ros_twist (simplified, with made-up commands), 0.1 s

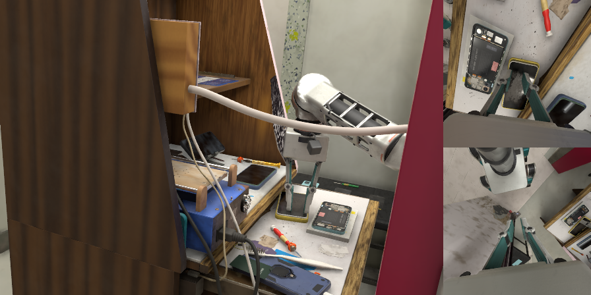R 315 49 311, 0 -1 -100, 0 100 -1, 20. L 555 490 -15, 0 0 -100, 65 76 0, 28. Camera -190 1132 387, 84 -47 -28, -47 -88 7

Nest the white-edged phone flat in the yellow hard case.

right_twist: {linear: {x: 0.000, y: 0.000, z: 0.000}, angular: {x: 0.00, y: 0.00, z: 0.00}}
right_gripper: {position: 0.020}
left_twist: {linear: {x: -0.005, y: 0.054, z: 0.000}, angular: {x: -0.01, y: -0.02, z: 0.09}}
left_gripper: {position: 0.029}
